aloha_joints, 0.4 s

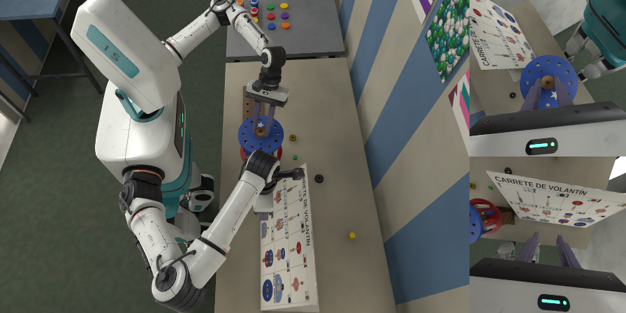R joints 134 55 -112 114 -62 94 60, 379 -249 315, 0 0 -100, -8 -100 0, 48. L joints 106 37 -94 103 124 -76 -52, 393 46 272, -19 -40 -90, -90 43 0, 33. Torso joints 371. Base. Camera 358 -588 1226, -5 49 -87, 100 -4 -8
[1.847, 0.648, -1.639, 1.793, 2.163, -1.330, -0.906, 0.26, 2.330, 0.961, -1.951, 1.996, -1.090, 1.642, 1.047, 0.38, 0.371, 0.000, 0.000, 0.000]

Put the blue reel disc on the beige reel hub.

[1.832, 0.650, -1.645, 1.801, 2.147, -1.316, -0.908, 0.19, 2.331, 0.962, -1.951, 1.996, -1.090, 1.642, 1.048, 0.38, 0.371, 0.000, 0.000, 0.000]
